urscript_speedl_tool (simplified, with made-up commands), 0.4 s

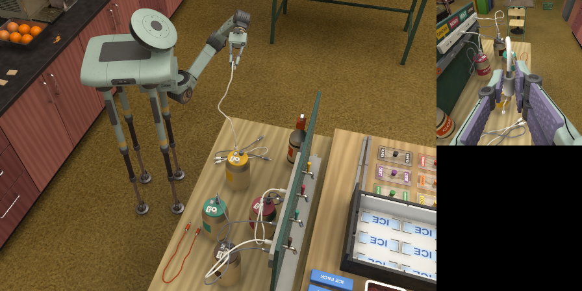R 26 1243 1638, -17 38 -91, -98 0 19, 15. Base. Camera 1822, -3 75 67, 100 4 0

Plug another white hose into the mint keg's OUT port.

speedl(in_tool([0.000, 0.000, 0.000, 0.00, 0.00, 0.00]), a=5)
rq_move(255)
set_base([0.000, 0.000, 0.000])
